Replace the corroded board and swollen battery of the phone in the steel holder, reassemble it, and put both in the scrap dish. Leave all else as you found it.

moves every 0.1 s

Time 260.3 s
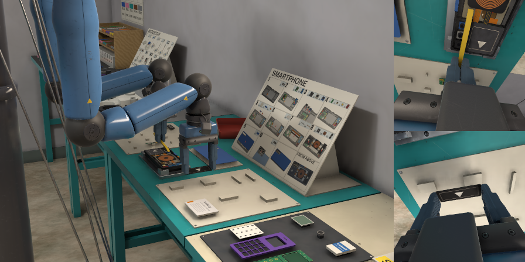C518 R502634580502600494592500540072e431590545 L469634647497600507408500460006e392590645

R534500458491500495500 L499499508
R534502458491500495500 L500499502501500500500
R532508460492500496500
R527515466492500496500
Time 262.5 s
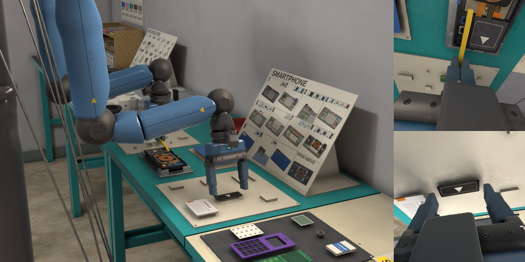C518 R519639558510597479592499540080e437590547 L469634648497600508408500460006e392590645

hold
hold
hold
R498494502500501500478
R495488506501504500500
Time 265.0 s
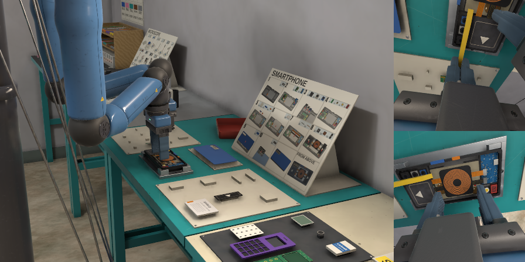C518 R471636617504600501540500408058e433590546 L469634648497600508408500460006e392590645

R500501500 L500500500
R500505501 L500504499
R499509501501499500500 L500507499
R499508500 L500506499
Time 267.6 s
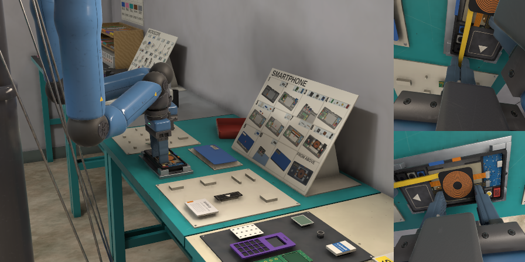C518 R471639617505600502540500409051e433590545 L470636645497600509408500460006e393590645

L502501496
hold
hold
L502501497501501494500
L502501497503502489500
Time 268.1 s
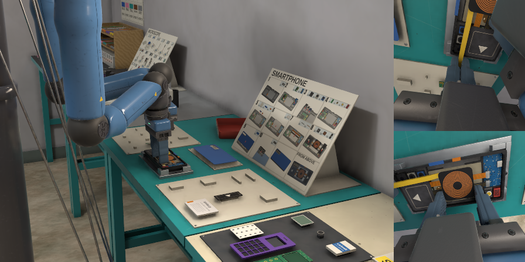C518 R471639617505600502540500408051e433590545 L470637645500599510408504460006e391590645

L502500497503501491500
hold
hold
L501500499
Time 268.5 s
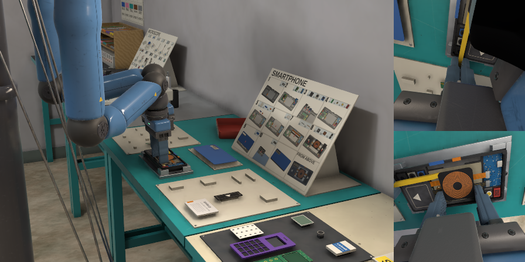C518 R471639617505600503540501409051e432590544 L470637644507599512408511461006e387590645

L500500499500500501500
R500499500 L500500501498500506500
R500496500 L499498504497499511500
R500492500 L497495508498499508500
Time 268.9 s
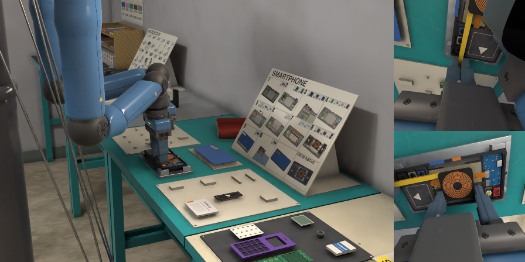C518 R471638617504600502540500409051e433590545 L470636645499600509408503461006e391590645

R500489500 L496494510
R500492500 L497495507
hold
L499500500
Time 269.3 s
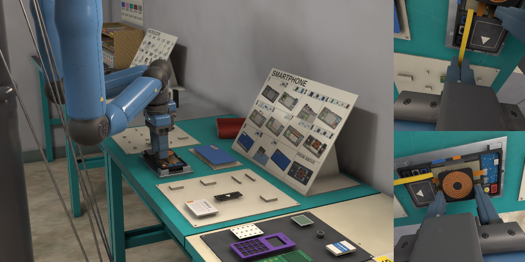C518 R471635617504600502541500409051e433590545 L469635648497600508408501461006e392590645

R500500500
hold
hold
hold
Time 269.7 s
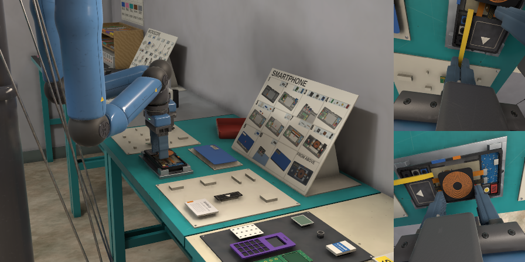C518 R471635617504600502541500409051e433590545 L469635648497600508408501461006e392590645

R500499501
hold
hold
hold
R504498495 L502496505499498500500
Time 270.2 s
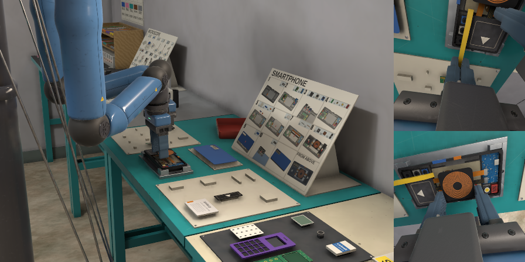C518 R471635617504600502541500409051e433590546 L469635648497600508408501461006e392590645

R509495489 L505492512499496500500
R519496479 L511493525499489500500
R528498470500500501500 L516497537499482500500
R532500464 L519499544499477499500
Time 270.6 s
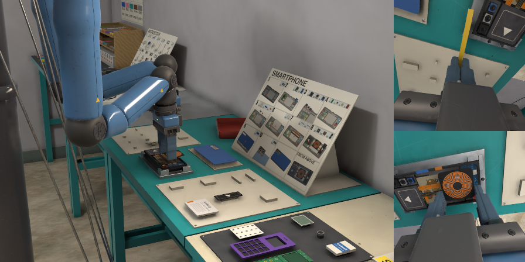C518 R479634609503600502541501409051e431590543 L473632659496600505416499446006e398590646

R534501462499500501500 L521500546500475499500
R534502462 L521500546500475499500
R534503462 L521499547499475498500
R532509464499500500500 L520499548499474498500
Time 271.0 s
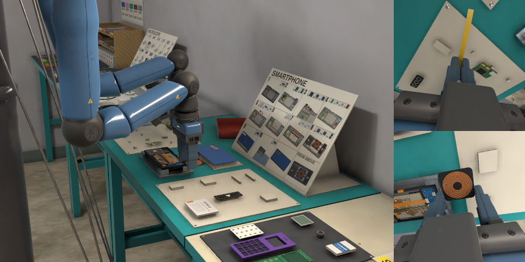C518 R494635592502600502541501409051e430590543 L482632679496600502442500418006e410588652

R527516469499500501500 L519500549500474498500
R517518481 L519500551500475498500
R508516492 L519500552500475498500
R502510498 L518499554500475498500
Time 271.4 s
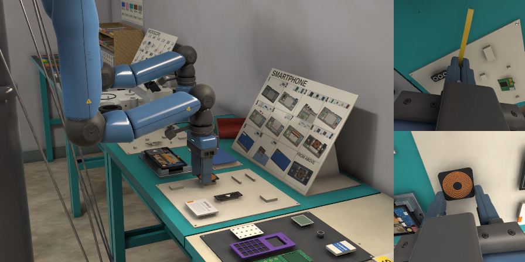C518 R502642583501600502541501409051e431590545 L490633702499600500478499402006e422583663

R500505500 L517500556501475498500
L516503558501474498500
L515507556501475498500
L513514548501478498500
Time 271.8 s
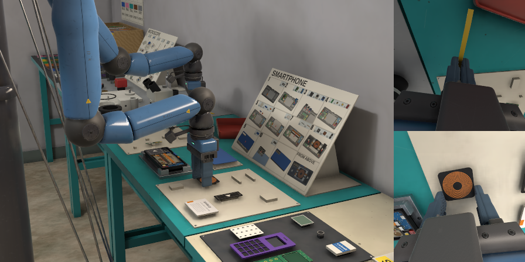C518 R502643583501600501541501409051e431590545 L497634727501600500517500401006e433572678

L511520540501481498500
L507522529501486498500
L502520516501493499500
L499515506501497499500
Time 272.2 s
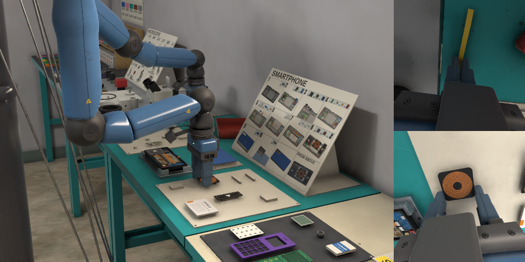C518 R502643583501600501541501409051e431590545 L500642740503600501537499407006e441560689

L499508503
L500503501
L500501500
hold
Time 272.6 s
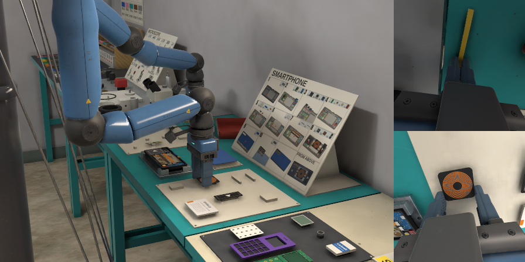C518 R502643583501600501541501409051e431590545 L500646741504600501538500408006e441559691

hold
R500500500500500500508 L500500500500500500512
hold
hold
hold
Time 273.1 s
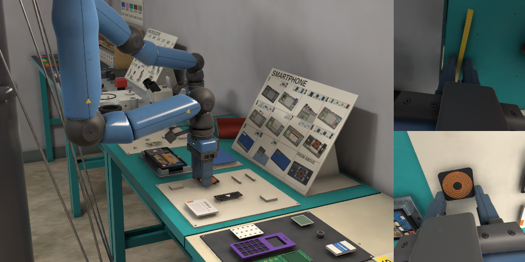C518 R502643583501600501541501409051e431590545 L500646741504600501538500408018e442559691

hold
hold
R500499500 L499499500
R500497500 L499496500
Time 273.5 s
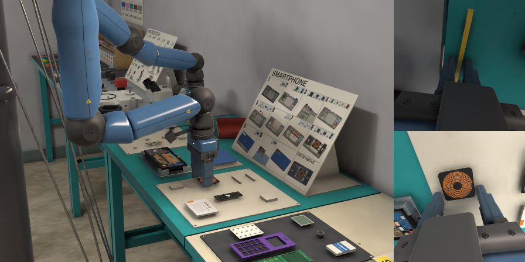C518 R502643583501600501541501409059e431590545 L500645741504600501538500408018e441559691

R500495500 L500492499
R500492499 L500486499
R500490499 L500483500
R500493500 L500489500
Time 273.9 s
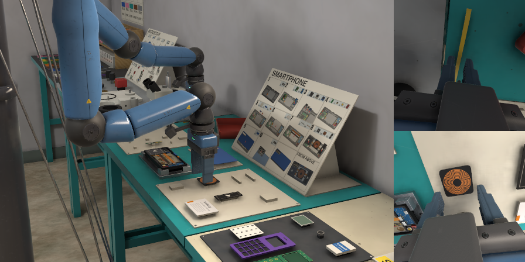C518 R502639583501600501541501409059e431590545 L500640741504600502538500408018e439562689

hold
hold
R499497501500498499511 L499493497500500500540
R498493502500496498500 L497487491
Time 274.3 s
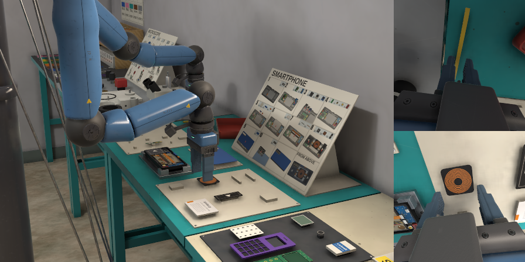C518 R502638583502600501543500410059e431590545 L499637740504600502538500408018e439563688

R495491507502489496500 L493488477500500499500
R491491513504481494500 L488490464501500498500
R488493518506475493500 L485494454501500497500
R486496521507472492500 L484498449501500497500
